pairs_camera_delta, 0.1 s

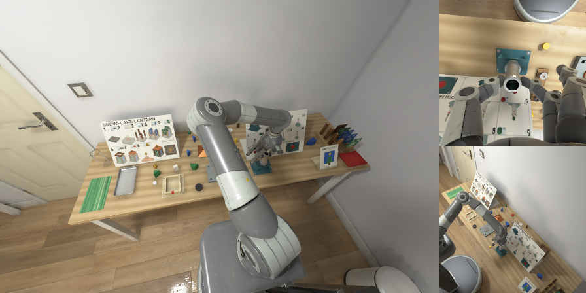R 275 48 954, 0 64 77, -98 17 -14, 28, tips 0 -27 175, 30 95 176, 0 24 177, -30 101 174. Camera 1697, 0 -64 -77

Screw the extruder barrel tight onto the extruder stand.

position x=+0 y=-1 z=-1 rotation rx=-0.1 ry=-0.1 rz=-0.2 grip=-12 thumb thumb_x=+0 thumb_y=+2 thumb_z=+0 index index_x=+0 index_y=+0 index_z=+0 middle middle_x=+0 middle_y=-4 middle_z=-1 ring ring_x=+0 ring_y=+0 ring_z=+0
